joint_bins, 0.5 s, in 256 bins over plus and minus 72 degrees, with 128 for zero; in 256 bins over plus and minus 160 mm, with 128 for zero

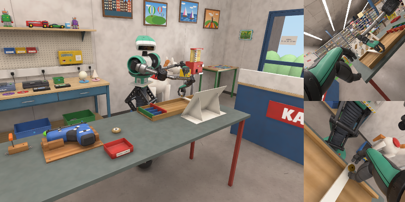R joints 74 -6 -76 34 97 -105 -123, 460 38 72, 0 0 -100, -96 27 0, 37, tips 15 21 125, 23 72 125, 6 73 125, -10 40 66, -22 39 60. L joints -21 57 38 106 125 -70 -63, 399 364 243, 32 -47 -82, -47 67 -57, 50, tips 15 -14 124, 24 -79 125, 6 -79 125, -10 -40 66, -21 -39 59. Torso joints 338. Base. Camera 999 -1927 697, -39 86 -33, 91 42 2

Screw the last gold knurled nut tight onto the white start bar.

128 130 128 131 128 128 129 79 129 135 126 128 125 128 128 125 127 128 128 128 128 128 128 128 128 128 128 128 128 128 133 128 128 128 128 128 128 128 128 128 128 128 128 128 128 128 128 128 128 128
